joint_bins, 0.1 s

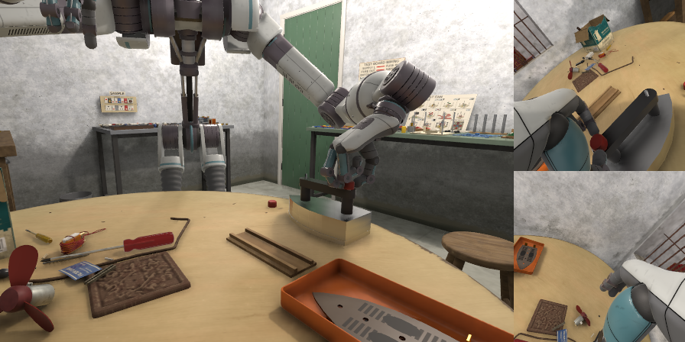R joints 82 58 -52 131 -126 93 -119, 614 -212 421, 0 0 -100, 100 0 0, 119, tips 21 -14 152, 30 130 154, 6 130 155. L joints 45 40 -21 88 79 -86 -67, 662 311 113, -1 1 -100, -12 99 1, 13, tips 25 -35 133, 27 -81 134, 9 -55 79. Torso joints 503. Base. Camera 1235 -54 291, -95 25 -21, 25 97 0

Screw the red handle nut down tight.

128 128 128 128 128 128 128 255 128 128 128 128 128 128 128 128 128 116 127 136 142 107 144 168 41 128 128 128 128 128 128 128 128 128 128 128 128 128
